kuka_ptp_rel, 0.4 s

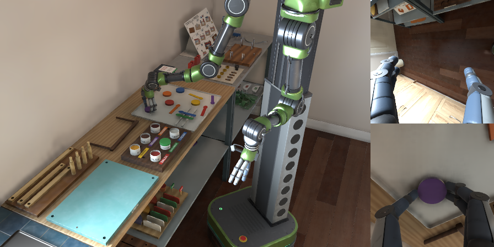R joints 38 13 64 -33 -50 -123, 445 -562 21, 0 1 -100, -18 98 1, 51, tips 0 -36 145, 12 33 147, -12 33 147. L joints 26 -17 120 5 -109 6, 385 358 166, 50 24 -83, -69 -46 -55, 126, tips 0 75 145, 12 -74 147, -12 -74 147. Torso joints 816. Base. Camera 1135 1395 1305, -36 -75 -56, -90 43 0

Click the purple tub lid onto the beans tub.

R: PTP_REL {A1 0.04, A2 -0.62, A3 2.35, A4 0.77, A5 -1.42, A6 -1.23}
R: GRIP(34.2)
R: SET_thumb({thumb_x 0.0, thumb_y 12.6, thumb_z -4.7})
R: SET_index({index_x 0.0, index_y -11.4, index_z -2.4})
R: SET_middle({middle_x 0.0, middle_y -10.8, middle_z -2.4})
L: PTP_REL {A1 0.07, A2 -0.03, A3 0.03, A4 0.01, A5 0.00, A6 -0.07}
